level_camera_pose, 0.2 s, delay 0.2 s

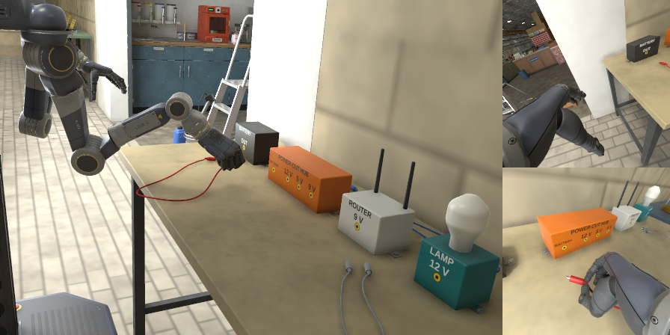R -27 447 1316, 22 89 39, 87 0 -50, 0, tips 17 35 107, 19 54 108, 7 44 68, -10 41 60, -22 40 55. L -514 347 1794, 34 92 -19, -84 21 -50, 96, tips 15 12 123, 21 -106 124, 4 -106 125, -13 -107 122, -28 -104 102. Base. Camera 499, 2 32 95, 100 -7 0
R493612579522589539587500450000t500500500i500500500m500500500r500500500l500500500 L372587699534592481416521450096t500500500i500500500m500500500r500500500l500500500 B500500500

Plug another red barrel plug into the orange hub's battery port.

R498613578534590527561500420001t500504498i500497499r500500499
